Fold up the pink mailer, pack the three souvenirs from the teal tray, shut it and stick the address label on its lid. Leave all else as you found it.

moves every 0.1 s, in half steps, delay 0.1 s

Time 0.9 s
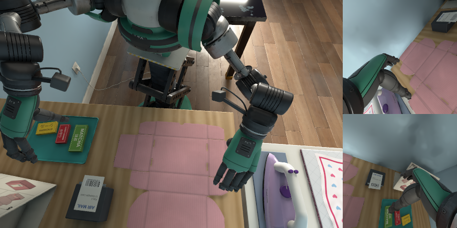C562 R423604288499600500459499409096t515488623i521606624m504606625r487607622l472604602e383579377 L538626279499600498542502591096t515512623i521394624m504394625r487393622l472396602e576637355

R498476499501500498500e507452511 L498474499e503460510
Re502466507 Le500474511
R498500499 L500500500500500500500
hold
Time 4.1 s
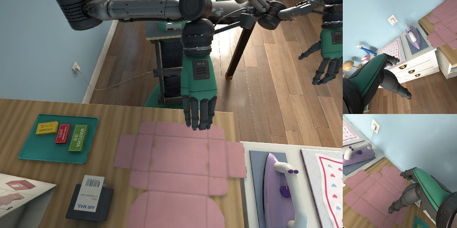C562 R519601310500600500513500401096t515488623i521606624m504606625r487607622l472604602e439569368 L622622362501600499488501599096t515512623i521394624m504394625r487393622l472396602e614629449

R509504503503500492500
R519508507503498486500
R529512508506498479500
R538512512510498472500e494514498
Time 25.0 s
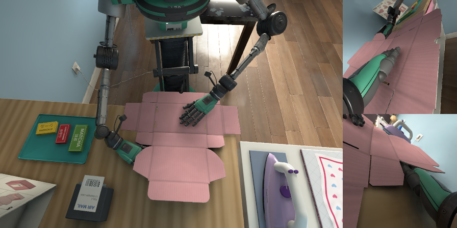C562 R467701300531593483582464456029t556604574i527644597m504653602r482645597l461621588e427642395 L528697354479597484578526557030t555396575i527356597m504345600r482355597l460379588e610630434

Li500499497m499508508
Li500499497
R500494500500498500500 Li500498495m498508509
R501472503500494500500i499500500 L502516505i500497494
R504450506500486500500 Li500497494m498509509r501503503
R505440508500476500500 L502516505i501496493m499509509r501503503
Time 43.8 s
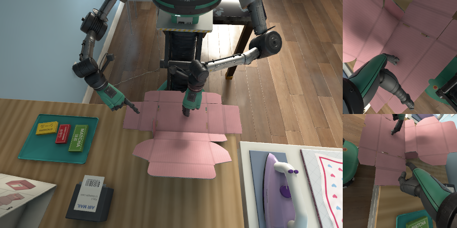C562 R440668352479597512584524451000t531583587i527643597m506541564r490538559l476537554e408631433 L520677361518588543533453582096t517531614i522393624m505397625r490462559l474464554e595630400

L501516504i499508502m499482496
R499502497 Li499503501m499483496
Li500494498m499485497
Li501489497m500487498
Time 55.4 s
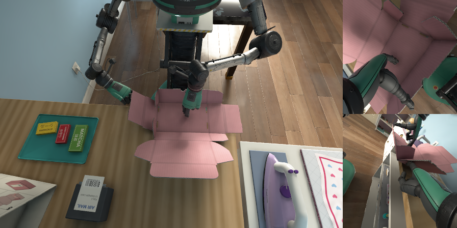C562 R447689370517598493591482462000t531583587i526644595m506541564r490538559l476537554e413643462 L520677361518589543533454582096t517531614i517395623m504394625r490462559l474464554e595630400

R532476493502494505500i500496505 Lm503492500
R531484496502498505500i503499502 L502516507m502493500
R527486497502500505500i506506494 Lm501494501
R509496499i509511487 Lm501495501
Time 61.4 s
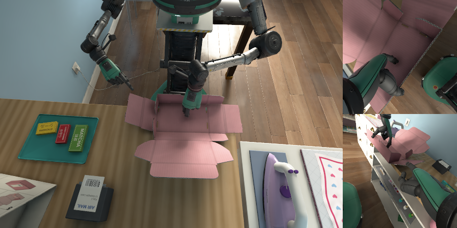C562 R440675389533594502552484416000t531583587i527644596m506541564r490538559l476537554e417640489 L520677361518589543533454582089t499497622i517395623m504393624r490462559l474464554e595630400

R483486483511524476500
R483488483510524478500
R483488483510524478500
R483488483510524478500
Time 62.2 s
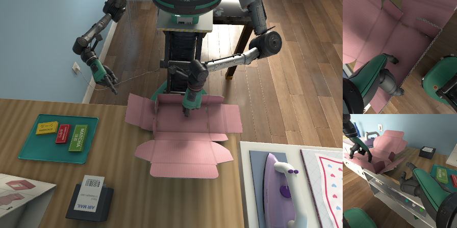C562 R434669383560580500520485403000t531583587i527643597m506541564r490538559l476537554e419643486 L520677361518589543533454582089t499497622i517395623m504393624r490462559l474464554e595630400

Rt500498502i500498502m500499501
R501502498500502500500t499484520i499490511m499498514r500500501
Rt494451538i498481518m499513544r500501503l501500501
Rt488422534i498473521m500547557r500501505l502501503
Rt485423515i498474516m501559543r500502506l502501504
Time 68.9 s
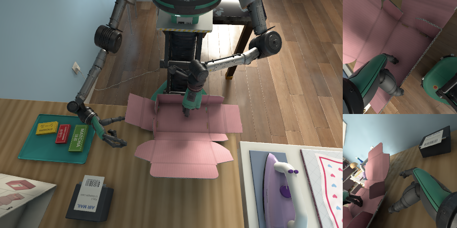C562 R450675323593535514514502401096t515488623i524605624m506606626r490540566l479539559e430632413 L520677361518589543533453582088t498497622i517395623m504393624r490462559l474464554e595630400

R576518496502496501500
R567508497503498499500
R559502496503498499500
R553500496
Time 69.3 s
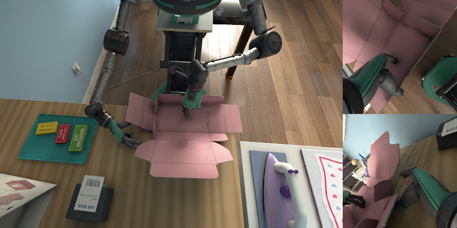C562 R467679322592535518518504402096t515488623i524605624m506606626r490540566l479539559e437637414 L520677361518589543533453582088t498497622i517395623m504393624r490462559l474464554e595630400

R546500497502500501500
R540500502504500501500t501501501
R526498516502500501500
R511498529498500499500t502501501
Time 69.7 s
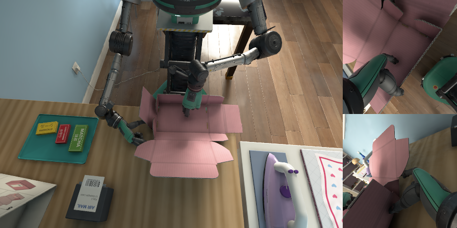C562 R477678322592535519518506402096t514487623i524605624m506606626r490540566l479539559e440640416 L520677361518589543533453582088t498497622i517395623m504393624r490462559l474464554e595630400

R502496537496502499500e485532554
R503494539496502501500e485530554
R502494541496500499500t503500500
R503494539498500499500
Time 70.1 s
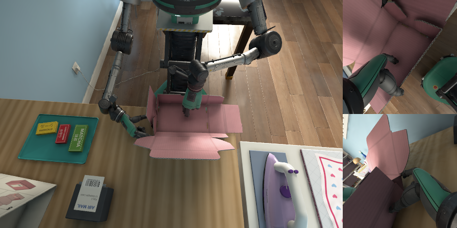C562 R478677330592536518518504402096t514488623i524606624m506606626r490540566l479539559e438647426 L520677361518589543533453582088t498497622i517395623m504393624r490462559l474464554e595630400

R501494532503500499500
R502494524509500499500t503499500
R500490511520498499500
R500488500530498498500i500498501
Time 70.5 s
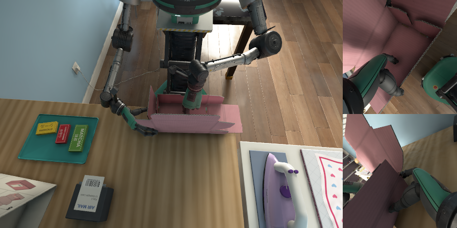C562 R479675338592535520518507402096t515488623i524607624m506606626r490540566l479539559e436650434 L520677361518589543533453582088t498497622i517395623m504393624r490462559l474464554e595630400

R500486494535498498500t502500500
R500486494537496498500t502501500
R500484494537498498500
R500486494537502498500
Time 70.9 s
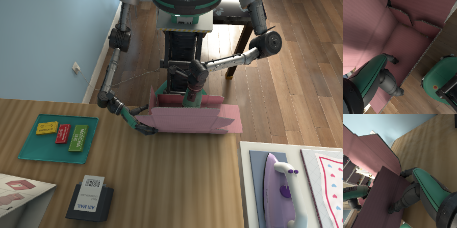C562 R478672338592528529521528406096t516487623i524606624m506607625r490540566l479539559e434647430 L520677361518589543533454582088t498497622i517395623m504393624r490462559l474464554e595630400

R501486492535504498500t503501499
R503488492535506498500t503502500m500497500
R503488492535508498500t504503501i500501500
R504488495532510499500t501504502m500495501
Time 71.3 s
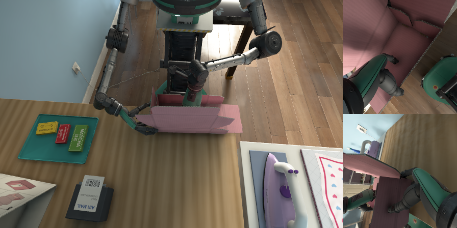C562 R479669337593518532519552416096t517488622i524605625m506610625r490540566l479539559e433644426 L520677361518589543533454582088t498497622i517395623m504393624r490462559l474464554e595630400

R507490498526516505500t500504501m500494501
R513492500517522511500t500502500
R514494503505526515500t502501500m500493501
R515498505498526518500t501501499
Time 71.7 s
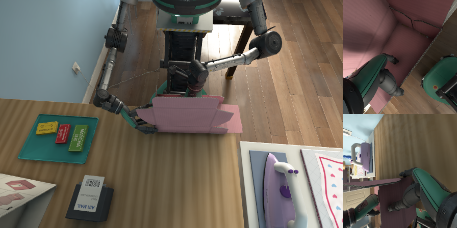C562 R480667336596516524508567426096t517491623i524605625m506609625r490540566l479539559e431645428 L520677361518589543533453582088t498497622i517395623m504393624r490462559l474464554e595630400

R516502508489524517500t502501500m500493501
R516506508481520517500t500501500
R512510507474512514500t501500500
R509516505469506510500
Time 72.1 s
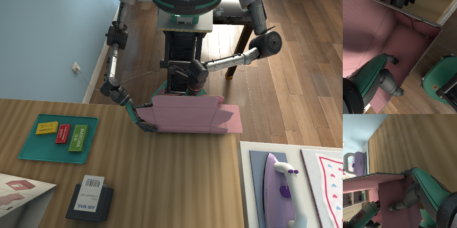C562 R483667337596529506486561422096t519492623i524605625m507606625r490540566l479539559e429649437 L520677361518588543533453582088t498497622i517395623m504394624r490462559l474464554e595630400

R508520503468502507500
R510522502468500507500m499499501
R515522499470498506500t494501501m499501501
R519520500475498504500t496501501m500504500
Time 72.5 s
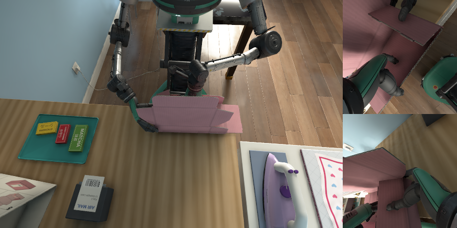C562 R485670337594534496482541411096t523491622i524605625m506602626r490540566l479539559e431652445 L520677361518589543533453582088t498497622i517395623m504393624r490462559l474464554e595630400

R513516500484498503500t494501500
Rt497500500m500503499
Rt496499500
Rt497499500
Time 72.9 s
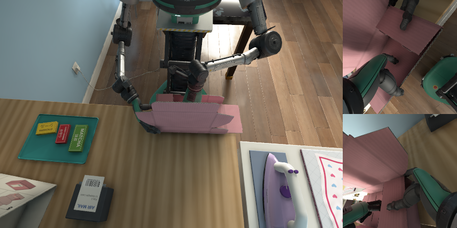C562 R487672337593535493482530406096t522492623i524606624m506606626r490540566l479539559e433653447 L520677361518589543533453582088t498497622i517395623m504393624r490462559l474464554e595630400

Rt495500500
Rt497500500
Rt495500500
Rt497499500
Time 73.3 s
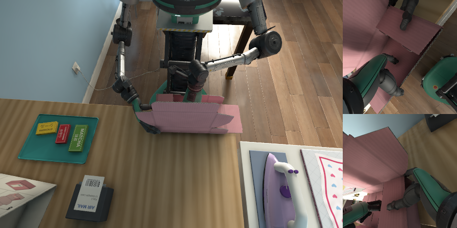C562 R487672337593535493482530406096t522492623i524606624m506606625r490540566l479539559e433653447 L520677361518589543533453582088t498497622i517395623m504393624r490462559l474464554e595630400

Rt495499500 L502508505
Rt497499500 L502490505
Rt495499500 L501466503t512500502m499502502l504499500
Rt497499500 L501444498t521496502m499507503
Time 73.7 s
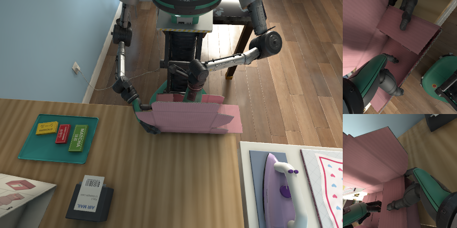C562 R487672337594535493482530406096t522491623i524605624m506606625r490540566l479539559e433653447 L520674362519587545533451581091t501497623i517395623m505387624r490462559l475464554e595629399

Rt496500500 L499440497499496502500t520494501m499507502
R501504503t498500500 L495452496490488509500t504493499m500502500l503499500
Rt496500500 L498472495490486509500t494496499l502499500
Rt497500500 Lt492498499
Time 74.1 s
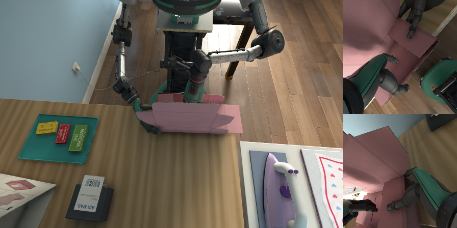C562 R487672337593535493482530406096t522491622i524605625m506606625r490540566l479539559e433653447 L519664361513590542530456585081t516490623i517395623m504394626r490462559l478463554e596627398

Rt495500500
Rt497500500i500502499
R500500500500500500500t495500500 Lt499500500
Rt497500500 L500494500497498501500
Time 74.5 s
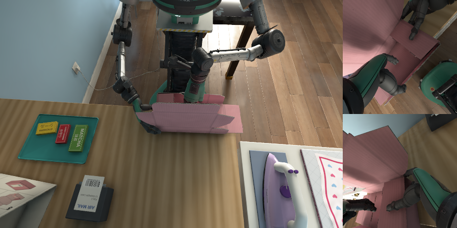C562 R487672337593535493482530406096t522490622i524605625m506606625r490540566l479539559e433653447 L519664361511590542529456585080t510489623i517395623m504394626r490462559l479462554e596627399

Rt495501500 L497486497490496503500
Rt497501501 L496478492485492505500
Rt494501501 L495472492483484511500
Rt497501501i500504499 L495472490481476517500
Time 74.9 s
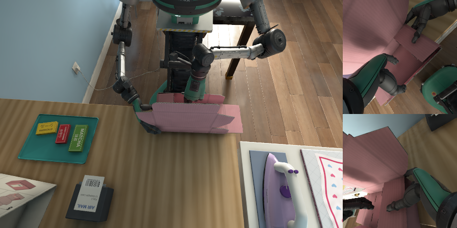C562 R487672337594535493482530406096t522489622i523604625m506606625r490540566l479539559e433653447 L519660359507593535526464590080t510489623i517395623m504394626r490462559l479462554e597627399

Rt496501500 L493478489481476519500
Rt498500500 L494486487482476521500
Rt497500500i500499500 L493494485483478524500
L492500482482480526500
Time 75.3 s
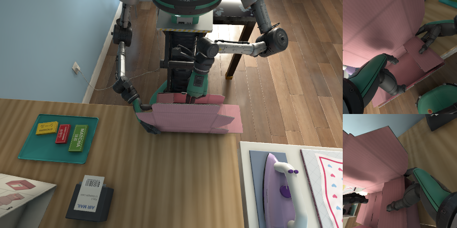C562 R487672337593535493482530406096t522489622i524608623m506606625r490540566l479539559e433653447 L516656356487597522513480597080t510489623i517395623m504394626r490462559l479462554e601629403

Rt496501500 L492502482482480526500
Rt497500500 L492500482482478526500
Rt495501500 L493502483482478526500
Rt497500500 L480506484486482527500
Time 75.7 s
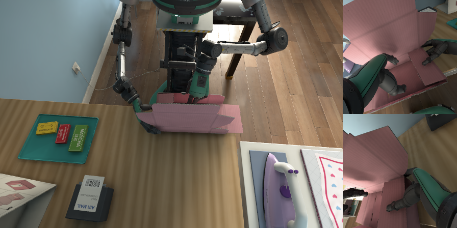C562 R487672337593535493482530406096t522489622i523606624m506606625r490540566l479539559e433653447 L514656351464593503498496600080t510489623i517395623m504394626r490462559l479462554e606633411

Rt495500500 L452516487492488529500
Rt497500500 L428526489495494532500
Rt494500500 L416532491495498532500e458534510
Rt497500500 L427534495497500526500
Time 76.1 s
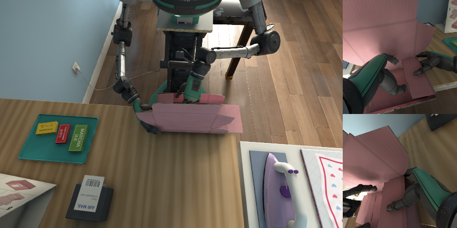C562 R487672337593535493482530406096t522489622i523606624m506606625r490540566l479539559e433653447 L500661348444583496493500600080t509489623i517395623m504394626r490462559l479462554e599640414

Rt494500500 L458536498499500515500
Rt500499501 L487538502m501500500
Rt498499502 L497538501
L497538501m501501500
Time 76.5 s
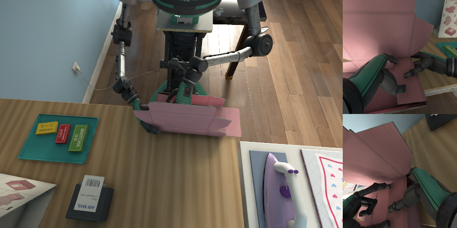C562 R487672337593535493482530406096t518489623i523606624m506607625r490540566l479539559e433653447 L494668348439579496493500600080t510489623i517395623m504393625r490462559l479462554e596643416

Rt500499500 L493538502t501500500m500502500
Rt498499500 L489538502t502500500m500501500
Ri501499500 L485534501t503501500
L481532500t503501500
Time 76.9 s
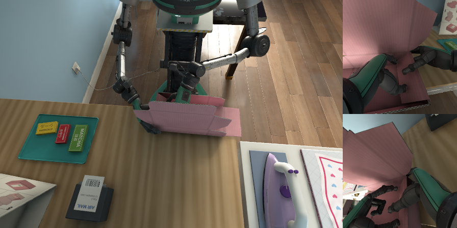C562 R487672337593535493482530406096t516488623i523606624m506607625r490540566l479539559e433653447 L492674348439579496493500600080t513489623i517395623m504394625r490462559l479462554e595645418

Ri501498500 L477526500
Ri500500501 L474518501
Rr500500501 L472510501t497500500m500499500
Ri499501500 L470506500t495499500e477502492
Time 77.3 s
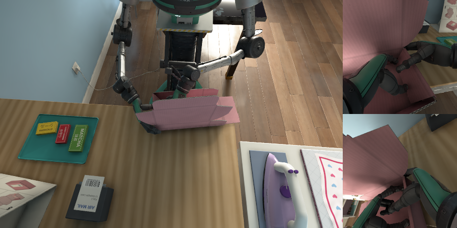C562 R487672337593535493482530406096t515488623i524606624m506607625r490540566l479539559e433653447 L487679348439579496493500600081t515490623i516394623m504394625r490462559l479462554e590647418

L470504500t495499500
L470504500
L465506502t503500500
L467508503t506501500
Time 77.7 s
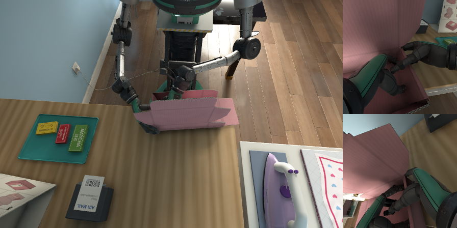C562 R486672337593536493482529406096t515488623i523605625m506606625r490541565l479539559e432653447 L483679347439579495492500600081t507489623i513393622m502393625r490462559l479462554e585648417

Ri501502499 L473508503t511502501m502501500
L482508502501504503500t514502501
Rr500499503 Lt514502501
Ri501504499 Lt512502500
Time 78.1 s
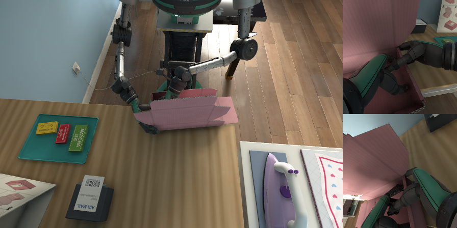C562 R486672337593535493482530406096t515488623i524603625m506607625r490541564l479539559e432653447 L480681347439579495492501600082t515490623i514392622m503393625r490462559l479462554e582649417

hold
R512500502498500499500r500499504
R511504504492500499500i499500500
R513508505488500498500i500499501r500499505
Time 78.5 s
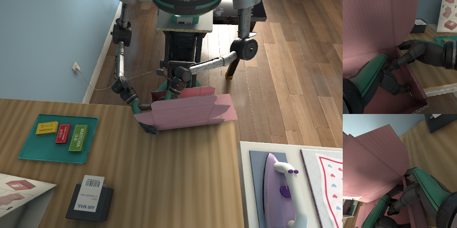C562 R486672337593536493482527405096t515488623i524607624m506607625r490540564l479539559e432653447 L480681347439579495492501600083t518490623i514392622m503393625r490462559l479462554e582649417

R513510505485500499500i500498501
R511512504484500498500
R513514505484502498500
R513514505485502499500r500500506
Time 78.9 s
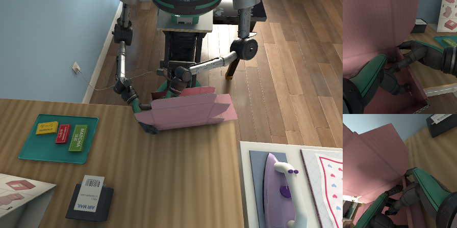C562 R486673337593535489482517403096t515488623i524606624m506607625r490540565l479539559e433654449 L480681347439579495492501600083t519491623i514392622m503393625r490462559l479462554e582649417

R513514505486500497500
R513516505484500496500
R513518505484500498500r499500506
R513522505484500498500
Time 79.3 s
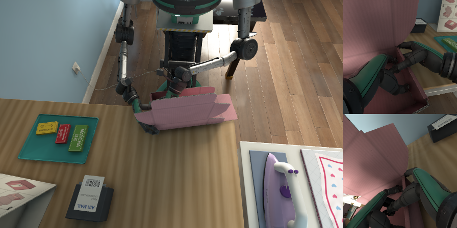C562 R486674337593534484482505402096t521487623i523606624m506607625r490539565l479539559e436655452 L480681347439579495492500600083t519491623i514392622m503393625r490462559l479462554e582648417

R513524505484500498500t492500500
R515526505484500498500t490501500
R501500498503500499500t485501500r500501504 L501500498500500500500
Rt482501499i503500500
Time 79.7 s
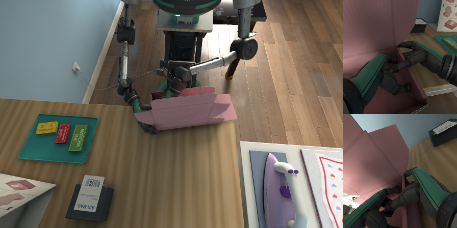C562 R485674336593534483482501402096t527487623i522605624m506607625r489539568l479539559e436655452 L480681347439579495492500600083t519490623i514392622m503393625r490462559l479462554e582648417

Rt485501499r500501501 Lt494500500
Rt489502500r501501500 Lt492499500
Ri501501500
Rt491503500 Lt499500500
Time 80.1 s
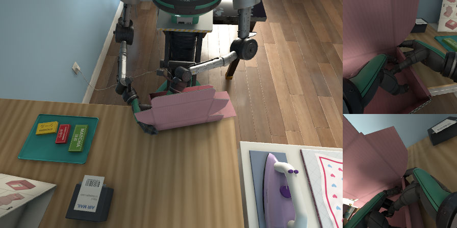C562 R485673336592534484481504402096t515487623i524605624m506607625r490541569l479539559e435654451 L480681347440579495492500600082t517491623i515393623m503393625r490462559l479462554e582649417

R505508504496500499500r500500499 L498500499500502500500
R503508503496504499500 L501500498500508500500
R503508503496510499500t494501499 L503498499500512500500
R503508503496512499500r500499499 L501498496500514500500
